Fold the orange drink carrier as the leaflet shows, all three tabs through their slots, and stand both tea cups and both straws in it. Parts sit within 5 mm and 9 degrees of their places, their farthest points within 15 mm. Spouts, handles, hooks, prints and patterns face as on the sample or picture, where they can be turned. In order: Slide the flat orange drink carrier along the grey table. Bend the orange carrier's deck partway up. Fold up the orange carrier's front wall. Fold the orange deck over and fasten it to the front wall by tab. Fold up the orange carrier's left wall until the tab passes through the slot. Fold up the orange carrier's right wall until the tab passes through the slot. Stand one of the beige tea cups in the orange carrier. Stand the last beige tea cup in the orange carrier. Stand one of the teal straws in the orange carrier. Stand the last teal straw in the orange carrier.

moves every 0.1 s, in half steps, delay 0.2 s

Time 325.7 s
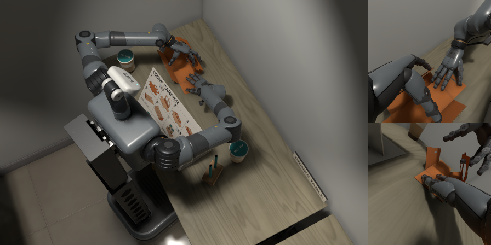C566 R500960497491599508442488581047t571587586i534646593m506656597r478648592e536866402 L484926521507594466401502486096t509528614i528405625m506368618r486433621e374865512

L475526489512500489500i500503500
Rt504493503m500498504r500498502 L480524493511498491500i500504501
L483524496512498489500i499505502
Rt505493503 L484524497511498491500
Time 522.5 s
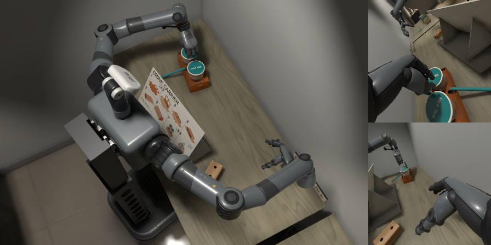C566 R576899388429569517523499597096t517487622i529604624m506607625r482607621e532839318 L491904522500600497448502586007t517470625i525435627m506456614r487454616e397863519

Lt500523495i502484496
Lm500498495
Lm500499498r500498497
Lr500498497
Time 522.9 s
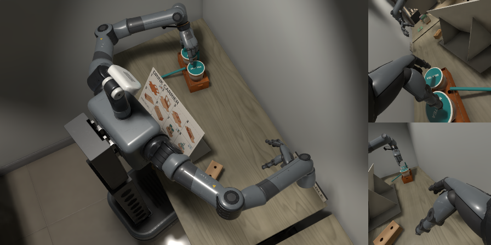C566 R576899388429569517523499597096t517487622i529604624m506607625r482607621e532839318 L491904522500600497448502586067t517510623i529397624m506457576r487462570e397863519

L497500500t500491502i500502501
L483492501502502494500t500485502i499507501
L465486501503502487500t500483501i499511500
L445488500503502481500t500487500i499511500
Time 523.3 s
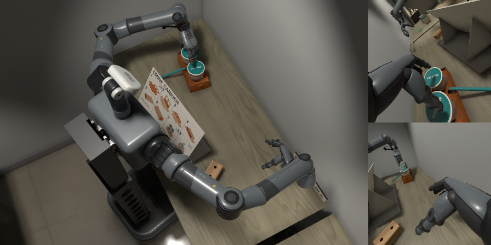C566 R576899388429569517523499597096t517487622i529604624m506607625r482607621e532839318 L490904522500600497448502586068t517511622i529397625m506456575r487460567e397863519

L429494500504502477500t500489500i499510500
L422504499504504477500t500487500i499511500
L423512498504504477500t500485500i499511500
L427520496505504475500i499510500
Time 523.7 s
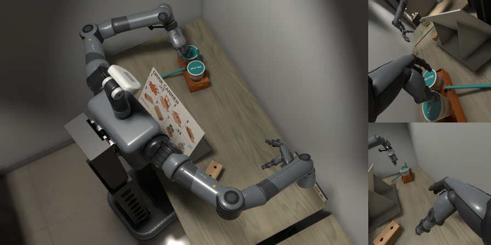C566 R576899388429569517523499597096t517487622i529604624m506607625r482607621e532839318 L478902523516599500451508587040t517491624i527412625m506456575r487460567e381859516

L427524493505504475500i499511500e423444458
L429528494504504477500t500499499i499506499m500500499
L431532494504504477500t500504500i500502500m500501500
L433538493504504477500t500499500i500503500m500501500
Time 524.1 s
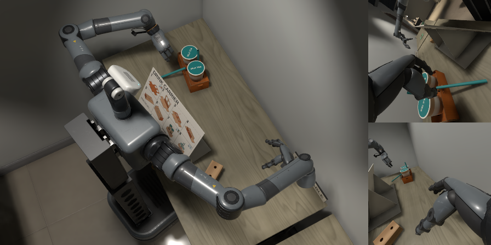C566 R576899388429569517523499597096t517487622i529604624m506607625r482607621e532840318 L464905522532595503455513588022t517478623i526424625m506456575r487460567e361849507

L433544493503504479500t501491499i499511498m500500499r500500499
L436548492504504477500t500500501i500502500m500499500r500500501
L438550492507504477500t500499500i500502500r500500501e455554445
L445556490507504477500t499502501i500496501m500500501e466550450
